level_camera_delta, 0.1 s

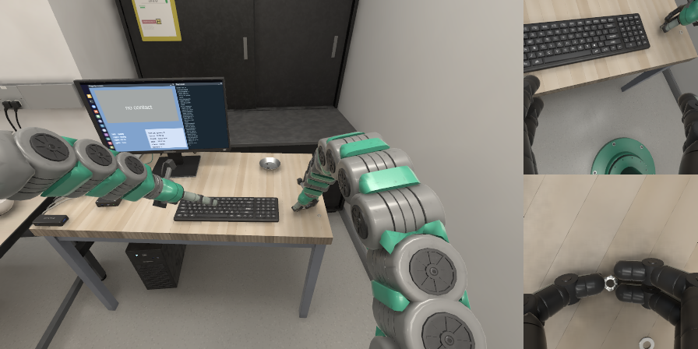R 183 739 741, -6 93 36, 87 -13 48, 8, tips 0 -14 128, 12 11 129, -12 11 130. L -203 479 509, 39 77 51, 91 -22 -36, 126, tips 0 75 145, 12 -74 147, -12 -74 147. Camera 743, 0 60 80, 100 0 0

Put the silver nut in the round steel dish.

R498485505502500501497t500502500i500500500m500498500
